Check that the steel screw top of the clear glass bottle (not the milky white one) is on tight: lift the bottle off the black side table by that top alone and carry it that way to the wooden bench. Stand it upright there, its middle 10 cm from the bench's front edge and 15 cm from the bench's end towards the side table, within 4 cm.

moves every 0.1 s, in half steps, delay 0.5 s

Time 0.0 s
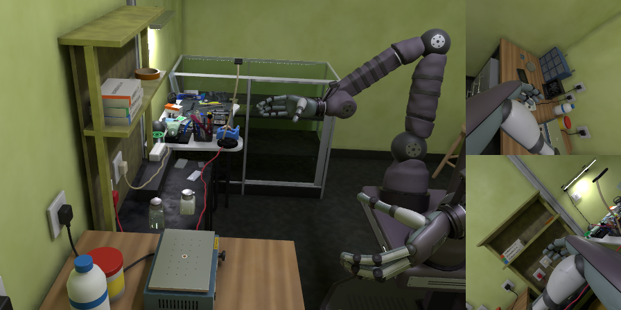C528 R543618555433512427426491567114t515476637i521609641m504609641r487610636l472611618e672566594 L560610397411514544536461585114t515524637i521391641m504391641r487390636l472389618e682565454

hold
Rm500498500
Ri498500500m500476498r500488501l500497502
Ri496500500m501443479r501451491l498472508
Ri495500500m502434452r502429464l501433494
Ri496500500m502456447r504441438l505425459
Rm502483464r502472451l506455439
Rr502494477
Rm500499495r501499492l501504482
Rt500501500i500499500r500501494l501501495
R486506498503498498500t500511502i500488500
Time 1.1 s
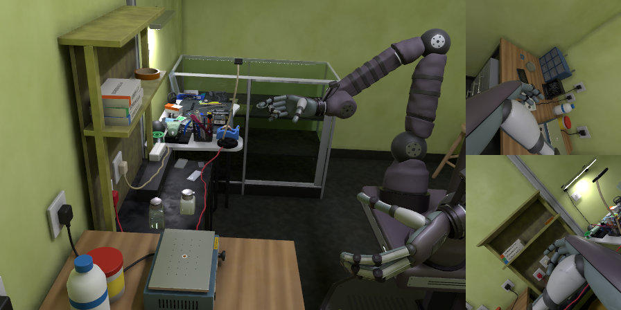C528 R543618555433512427426491567086t515475637i516609641m505543605r489546613l471558621e672566594 L560610397411514544536461585114t515524637i521391641m504391641r487390636l472389618e682565454

R461514493510496493500t500514502i500488500
R429528486515494487500t500515502i500488500
R401538481520494483500i500490500 L500498500
R383548477522494482500i500495500
R374552474523492481500i500496500
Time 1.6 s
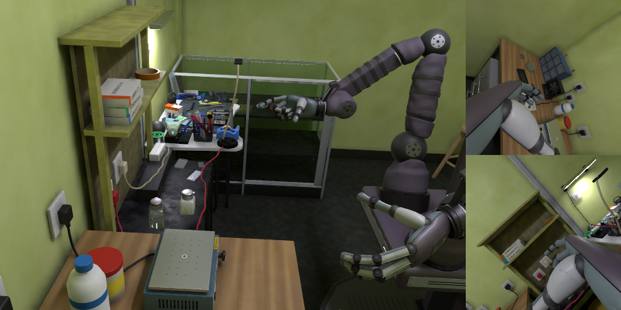C528 R543618555433512427426491567081t515476637i515608641m506535580r491532571l477532564e672566594 L560609397411514544536461585114t515524637i521391641m504391641r487390636l472389618e682565454

R370554471525492480500t500497498i500498500
R368554473527492479500t500504501i500488500m500500498r500500498l500501498
R370556471528492478500t499500500i500499500m500500499r500500499l500501500
R370558471531492478500t500509500i500493499m500500498r500500499l500500499
R369560470531490478500t500500499i500506500m500500501r500500501l500500501
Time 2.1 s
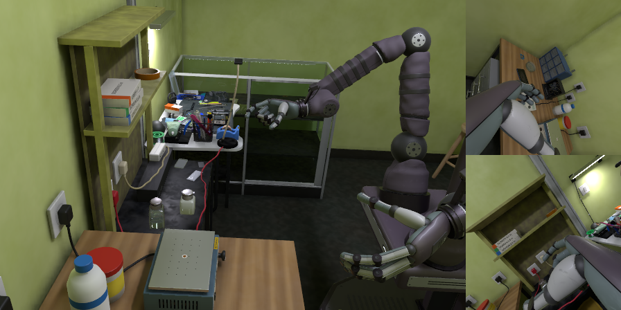C528 R526625552438527426422491562055t515494641i515591641m506535580r491532570l477531563e656566596 L560609397411514544536461585114t515524637i521391641m504391641r487390636l472389618e682565454

R369560470531492478500
R368560473528492478500
R371560473528494478500
R373564472527492479500e368616490
R375566468527492479500e372620460
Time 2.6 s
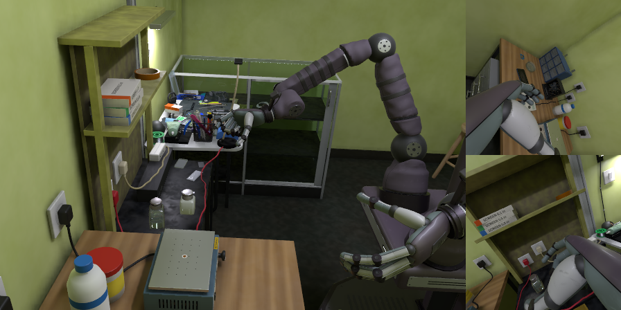C528 R500638546449549430417492555047t515498640i515583640m506535579r491532569l477532562e629572596 L560609397411514544536461585114t515524637i521391641m504391641r487390636l472389618e682565454

R382572463525492480500
R389574460526492482500
R406574463525494483500
R424568465521494485500
R447558469516496489500
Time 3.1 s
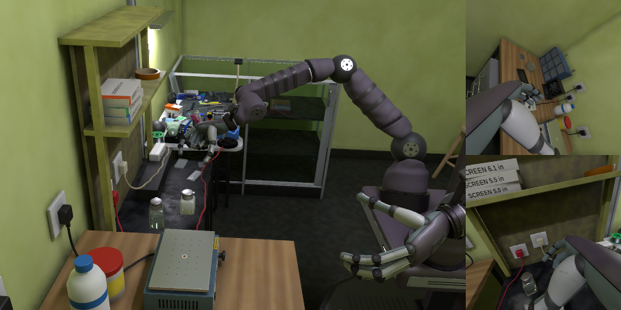C528 R474653540463570439412495548053t515495640i515589641m506535580r491532570l477532563e601592599 L560609397411514544536461585114t515524637i521391641m504391641r487390636l472389618e682565454

R466548475
R481532484
R493518493
L502498503
hold
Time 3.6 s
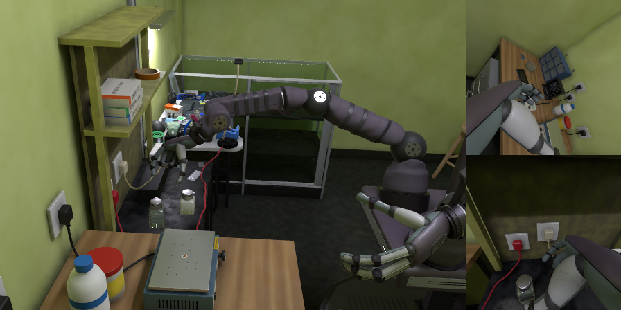C528 R454668534476583450410500543053t515495640i515589641m506535580r491532570l477532563e579617584 L560610397411514544536461585114t515524637i521391641m504391641r487390636l472389618e682565454

hold
hold
hold
hold
R504496502
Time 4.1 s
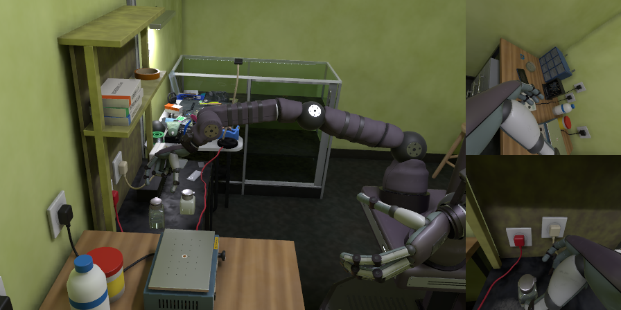C528 R450674531478585452409500542053t515495640i515589641m506535580r491532570l477532563e574627576 L560610397411514544536461585114t515524637i521391641m504391641r487390636l472389618e682565454

R504494502
L503498500
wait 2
R498512494t500507500i500493500
R495526486t500503500i500496500
R492542479t500515500i500485498m500500497r500500498l500500498
R490546475t500504500i500495500m501500500r500500501l501500500
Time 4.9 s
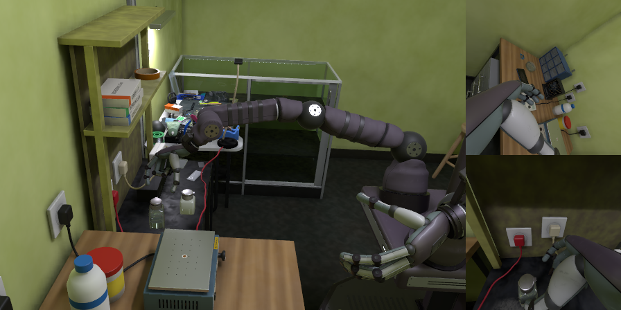C528 R451674531478585452409500542053t515495640i515589641m506535580r491532570l477532563e574626576 L560610397411514544536461585114t515524637i521391641m504391641r487390636l472389618e682565454

R491544477i500496500m500500501r500500501
R492538479t500499500r500500501l500500501
R494530485t500509500i501487498m500500499r500500498l500500499
R495520489t500501500i500500501m501500500r500500499l500499500
R498512494t500499500i500503501m500500501
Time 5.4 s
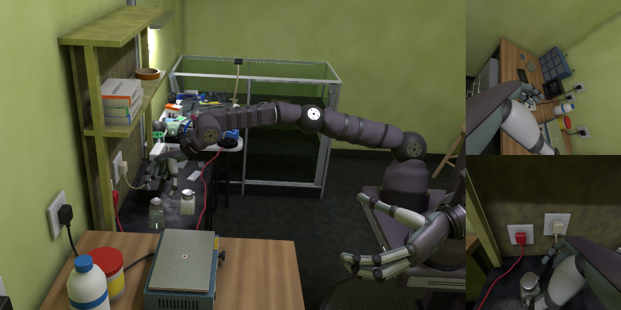C528 R449678529478585452409500542037t515505640i515578640m506535578r491532569l477532562e573629575 L560610397411514544536461585114t515524637i521391641m504391641r487390636l472389618e682565454

Rm500500501r500500501l500500501
hold
hold
Rt500507500i500493500 L501498502
R500496503t500513500i500487500
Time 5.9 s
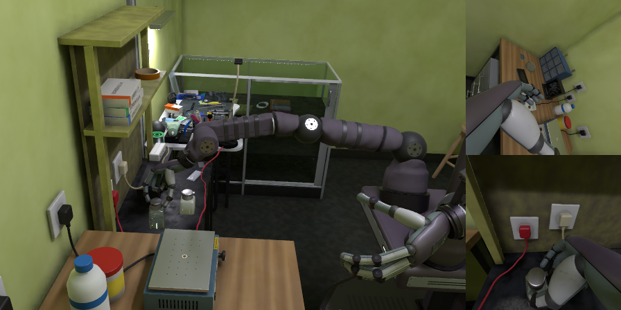C528 R448685525478585452409500542032t515508640i515574641m507535579r491532569l478531562e571636570 L560610397411514544536461585114t515524637i521391641m504391641r487390636l472389618e682565454

Ri500487500
Ri500487500
R501498502t500493500i500498499
Rt500499499i500495497m500500498r500500498l500500498
Rt501509498i501490495m500500496r500500496l500500497
R503498500t501520497i502481494m500500496l500500497
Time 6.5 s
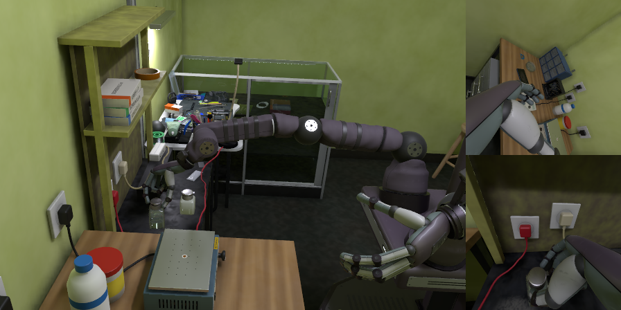C528 R447686525478585452409500542023t515514640i515568641m507535580r491532570l478532563e571637569 L560610397411514544536461585114t515524637i521391641m504391641r487390636l472389618e682565454

Rt501518497m500500496r500500496l500500497
Rt501518497i502483495m500500496r500501496l500501497
R503494500i502483494m500500496l500501497
R503490500m500500496r500501497l500501497
R504476502m500500496r500501497l500501497
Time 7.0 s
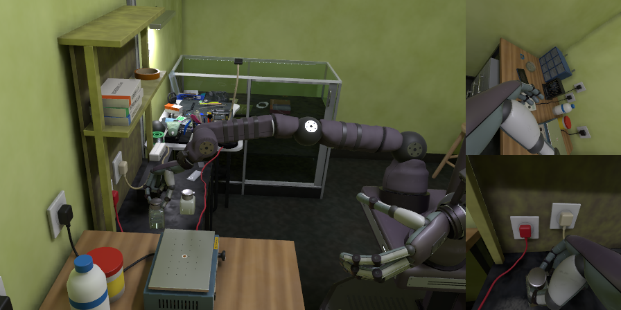C528 R447686525478585452409500542018t515514639i515560639m507535577r491532566l478532560e571638568 L560610397411514544536461585114t515524637i521391641m504391641r487390636l472389618e682565454

R504460502
R510438503t502518497m500501496r500501497l499501497
R512424504
R518424505
R518432505t503518497m500501499r500502499l500502499
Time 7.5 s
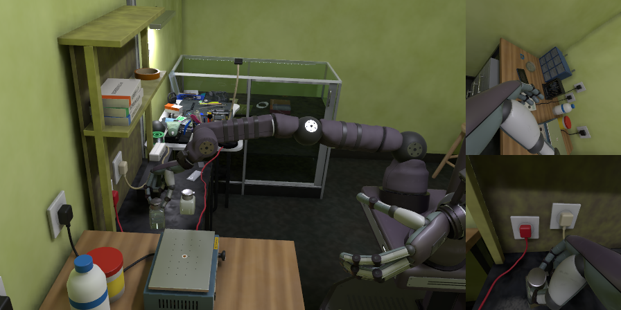C528 R447686525478585453409500542018t515514640i516559640m507535571r491533562l478533556e571638568 L560610397411514544536461585114t515524637i521391641m504391641r487390636l472389618e682565454

R515456504
R510476503
hold
hold
hold
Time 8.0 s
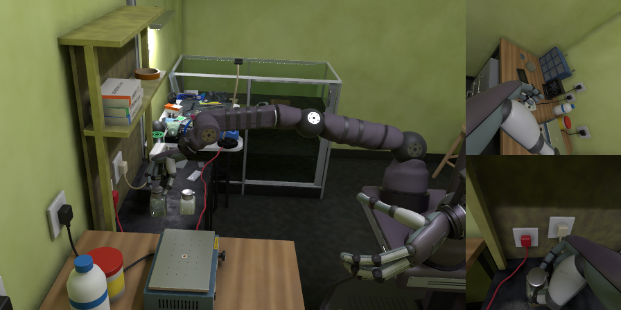C528 R449674525478585453409500542018t514515640i516559640m507536566r491535558l477534552e572631570 L560610397411514544536461585114t515524637i521391641m504391641r487390636l472389618e682565454

R511472502500498500500
R523446501500496500500
R545418498
R569408493500494500500e544396545
R592412482500494500500
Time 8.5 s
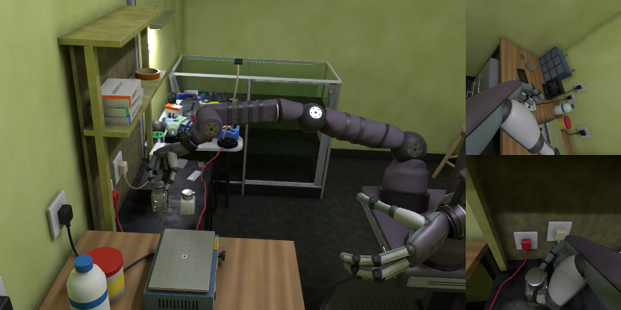C528 R450670526478585452409500542018t515515640i516559640m507537566r491536558l477536552e573627571 L560610397411514544536461585114t515524637i521391641m504391641r487390636l472389618e682565454

R609424475500494500500
R618442463500494500500
R624454454500492500500
R623466443500492500500
R623474435499492498500
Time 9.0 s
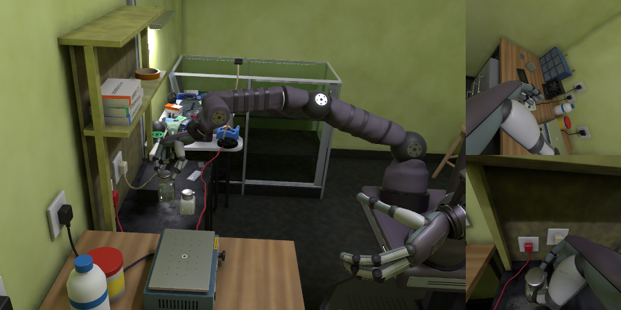C528 R457658524479585452408500540018t515515640i516559640m507537566r491536558l477536552e577617576 L560610397411514544536461585114t515524637i521391641m504391641r487390636l472389618e682565454

R618480425499492498500
R613486418499492498500e554442479
R608490410502492499500
R601492404502492499500
R593494396502492499500
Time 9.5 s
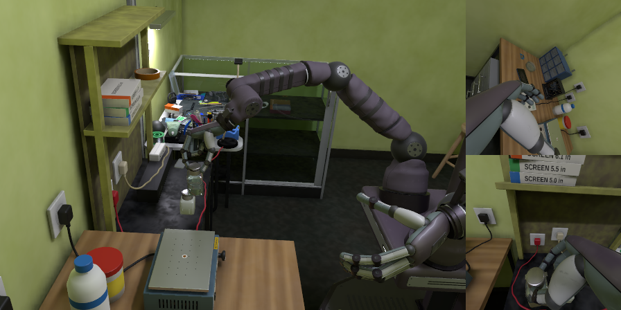C528 R484647514481585451406499535018t515515640i516559640m507537566r491536558l477536552e595591584 L560610397411514544536461585114t515524637i521391641m504391641r487390636l472389618e682565454

R585498391500492500500
R578500384500492500500
R570502380500492500500t503518497i501483493
R560506377499494498500
R552508373499494498500
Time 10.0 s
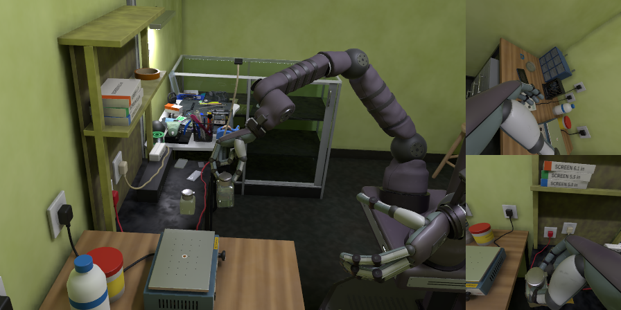C528 R503645497483585450405499531018t515515640i516559640m507537566r491536558l477536552e603582580 L560610397411514544536461585114t515524637i521391641m504391641r487390636l472389618e682565454

R543512370500494500500
R535514368500494500500e484522404
R526520377500494500500e484528404
R518524387e483532409
R512530409e483534424
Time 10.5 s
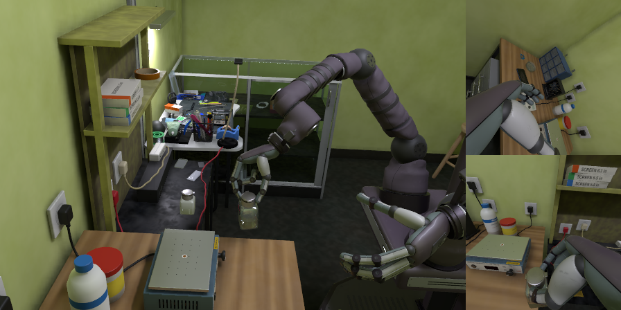C528 R518647473486585450403500526018t516515640i515558640m507537566r491536558l477536552e604579568 L560610397411514544536461585114t515524637i521391641m504391641r487390636l472389618e682565454

R507532429500498503500e485532437
R503530456
R503524476
R501514492498500501500
hold
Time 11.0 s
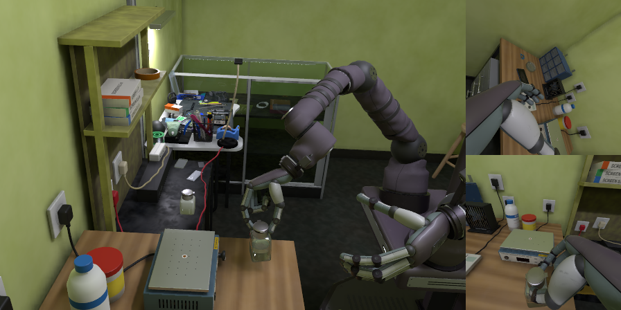C528 R523651447489585449403500522018t516515640i514558640m507537566r491536558l477536552e600584550 L560610397411514544536461585114t515524637i521391641m504391641r487390636l472389618e682565454

Rt500518497
hold
hold
hold
hold
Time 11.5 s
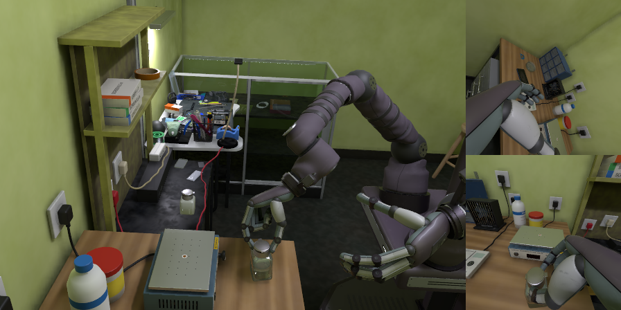C528 R524657439488585449402500522018t516515640i514558640m507537566r491536558l477536552e598589541 L560610397411514544536461585114t515524637i521391641m504391641r487390636l472389618e682565454

R501500502
R501502502
R501506502
R501506502
R502506503
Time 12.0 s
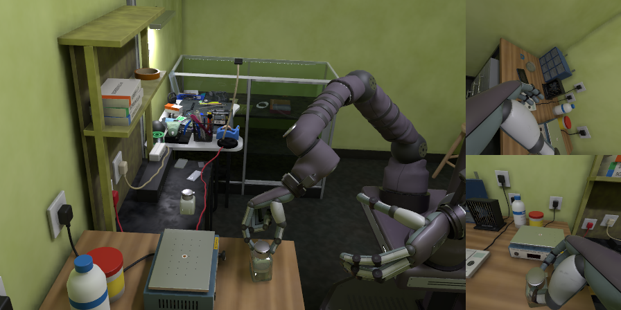C528 R524657439488585449402500522018t515515640i514558640m507537566r491536558l477536552e598589541 L560610397411514544536461585114t515524637i521391641m504391641r487390636l472389618e682565454

R502506503
R501496502
hold
hold
hold
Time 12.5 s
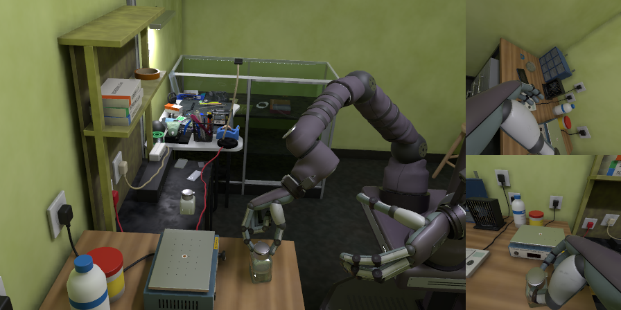C528 R524658439488585449402500522018t515515640i515558640m507537566r491536558l477536552e598589541 L560610397411514544536461585114t515524637i521391641m504391641r487390636l472389618e682565454

hold
hold
R502496503t501516497i503484494
R503498505t500507499i501493498
Rt500499500i500501500
